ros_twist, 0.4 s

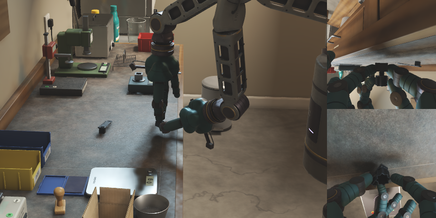R 714 -105 86, 0 0 -100, -14 -99 0, 44, tips 0 -37 231, 37 158 212, 0 35 234, -37 159 211. L 680 -72 45, 62 -60 -50, 70 71 1, 20, tips 0 26 231, 37 -124 233, 0 -23 234, -37 -123 232. Camera 656 1803 910, 2 -92 -39, -100 -3 2

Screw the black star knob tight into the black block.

right_twist: {linear: {x: -0.002, y: -0.004, z: 0.004}, angular: {x: 0.00, y: 0.02, z: 1.86}}
right_gripper: {position: 0.044}
right_thumb: {thumb_x: 0.000, thumb_y: 0.000, thumb_z: 0.000}
right_index: {index_x: 0.000, index_y: 0.000, index_z: 0.000}
right_middle: {middle_x: 0.000, middle_y: 0.000, middle_z: 0.000}
right_ring: {ring_x: 0.000, ring_y: 0.000, ring_z: 0.000}
left_twist: {linear: {x: 0.000, y: 0.000, z: 0.000}, angular: {x: 0.00, y: 0.00, z: 0.00}}
left_gripper: {position: 0.005}
left_thumb: {thumb_x: 0.000, thumb_y: 0.000, thumb_z: 0.000}
left_index: {index_x: 0.000, index_y: 0.000, index_z: 0.000}
left_middle: {middle_x: 0.000, middle_y: 0.000, middle_z: 0.000}
left_ring: {ring_x: 0.000, ring_y: 0.000, ring_z: 0.000}
